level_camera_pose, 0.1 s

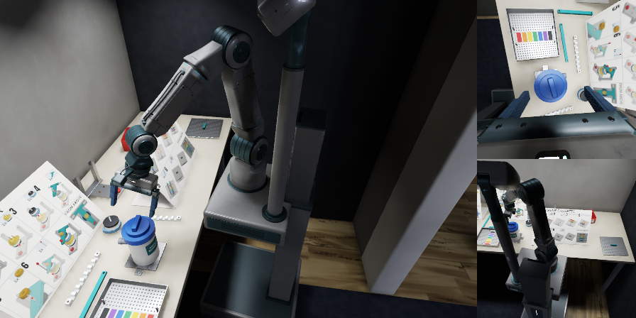R -311 633 586, -25 95 -19, -96 -22 18, 110. Base. Camera 879, 1 61 80, 100 -1 0
R422658397475595481404478518110 B500500500

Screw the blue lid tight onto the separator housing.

R424655398465590473407470520110
